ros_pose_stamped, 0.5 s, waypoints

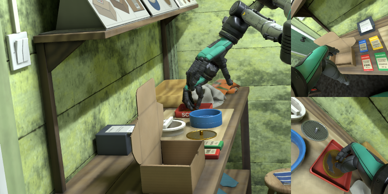R 388 -618 36, 2 0 -100, 94 -34 2, 8, tips 15 34 124, 21 55 125, 4 58 126, -13 51 121, -28 53 109. L 460 -45 248, 0 0 -100, -100 0 0, 96, tips 15 12 123, 21 -106 124, 4 -106 125, -13 -107 122, -28 -104 102. Camera 814 1314 532, -11 -97 -21, -99 14 -8
right_pose: {position: {x: 0.3877, y: -0.6183, z: 0.0364}, orientation: {x: 0.817, y: 0.576, z: 0.007, w: 0.006}}
right_gripper: {position: 0.0081}
right_thumb: {thumb_x: 0.0151, thumb_y: 0.0336, thumb_z: 0.1244}
right_index: {index_x: 0.0215, index_y: 0.0554, index_z: 0.1249}
right_middle: {middle_x: 0.0039, middle_y: 0.0581, middle_z: 0.1257}
right_ring: {ring_x: -0.0127, ring_y: 0.0508, ring_z: 0.1211}
right_little: {little_x: -0.0278, little_y: 0.0531, little_z: 0.1094}
left_pose: {position: {x: 0.4598, y: -0.0452, z: 0.2478}, orientation: {x: 0.707, y: -0.707, z: -0.001, w: 0.000}}
left_gripper: {position: 0.0960}
left_thumb: {thumb_x: 0.0151, thumb_y: 0.0120, thumb_z: 0.1231}
left_index: {index_x: 0.0211, index_y: -0.1057, index_z: 0.1242}
left_middle: {middle_x: 0.0040, middle_y: -0.1063, middle_z: 0.1253}
left_ring: {ring_x: -0.0125, ring_y: -0.1068, ring_z: 0.1216}
left_little: {little_x: -0.0281, little_y: -0.1044, little_z: 0.1022}

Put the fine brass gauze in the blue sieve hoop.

right_pose: {position: {x: 0.3944, y: -0.5732, z: 0.0931}, orientation: {x: 0.817, y: 0.577, z: 0.007, w: 0.007}}
right_gripper: {position: 0.0292}
right_thumb: {thumb_x: 0.0151, thumb_y: 0.0251, thumb_z: 0.1244}
right_index: {index_x: 0.0215, index_y: 0.0688, index_z: 0.1259}
right_middle: {middle_x: 0.0039, middle_y: 0.0694, middle_z: 0.1257}
right_ring: {ring_x: -0.0127, ring_y: 0.0696, ring_z: 0.1213}
right_little: {little_x: -0.0278, little_y: 0.0710, little_z: 0.1094}
left_pose: {position: {x: 0.4594, y: -0.0447, z: 0.2481}, orientation: {x: 0.707, y: -0.707, z: 0.000, w: 0.000}}
